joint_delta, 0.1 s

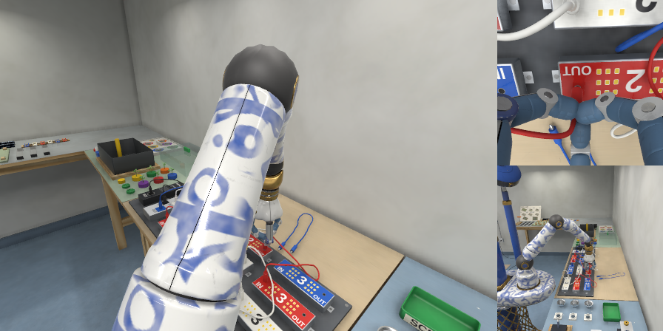R joints -23 38 13 98 -10 46 -18, 469 264 66, -1 1 -100, 53 85 0, 1, tips 0 -10 133, 3 2 132, -11 6 133. Torso joints 574. Base. Camera 46 -135 538, 62 69 -37, 75 -66 1

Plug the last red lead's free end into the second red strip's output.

R497516497502497484503499t500511493i488493490m514492490
